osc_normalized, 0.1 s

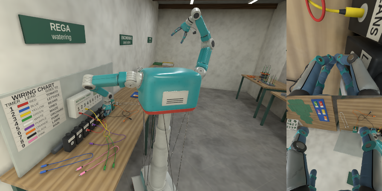R 287 -184 817, 57 28 -77, -26 95 15, 126, tips 0 -73 123, 72 0 123, 0 72 123, -72 0 123. L 341 461 70, 6 9 -99, -31 95 7, 5, tips 0 9 122, 2 0 119, 0 -9 121, -16 0 123. Base. Camera -936 465 777, 89 -26 -36, -26 -96 5

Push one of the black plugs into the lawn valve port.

[0.000, 0.000, 0.000, 0.000, 0.000, 0.000, -1.00, 0.000, 0.000, 0.000, 0.000, 0.000, 0.000, 0.000, 0.000, 0.000, 0.000, 0.000, 0.000, 0.002, 0.007, 0.004, 0.000, 0.000, 0.000, 1.00, 0.000, 0.000, 0.000, 0.000, 0.000, 0.000, 0.000, 0.000, 0.000, 0.000, 0.000, 0.000, 0.000, 0.000, 0.000]
